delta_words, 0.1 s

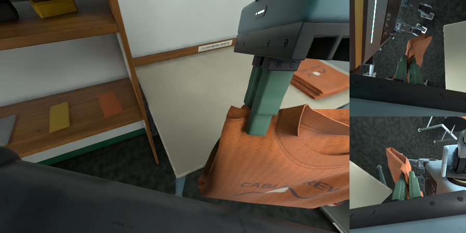R 303 136 86, -2 91 -41, -5 -41 -91, 7. L 96 135 99, -2 91 -41, 6 41 91, 6. Base. Head 12 52. Camera 1351, 0 78 62, 100 0 0

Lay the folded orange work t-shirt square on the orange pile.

R away 1 tipaway 0 close 1 L away 1 tipaway 0 close 1 B503497502 E500500
